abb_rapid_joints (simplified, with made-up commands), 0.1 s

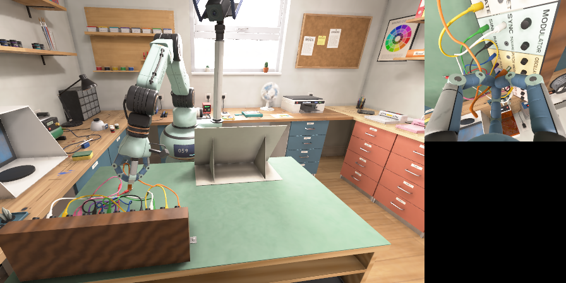R joints 11 39 79 -15 46 44, 611 -169 1000, 15 -24 -96, 68 -68 28, 2, tips 0 -8 133, 6 4 129, -8 7 133. Torso joints 307. Base. Camera 1140 12 1339, -92 13 -38, 13 99 1
MoveAbsJ [10.7,38.6,79.3,-15.2,46.4,44.3], v10, fine, tool0;
g_MoveTo 2.0;
Set_thumb [0.0,-8.5,132.8];
Set_index [6.4,4.2,129.3];
Set_middle [-8.2,6.9,132.9];
Set_torso [307.4];
Set_base [0.0,0.0,0.0];

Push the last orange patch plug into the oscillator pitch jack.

MoveAbsJ [11.5,43.6,75.7,-16.0,45.4,45.0], v300, fine, tool0;
g_MoveTo 0.0;
Set_thumb [0.0,-4.6,129.9];
Set_index [5.8,3.4,129.0];
Set_middle [-2.9,1.6,128.1];
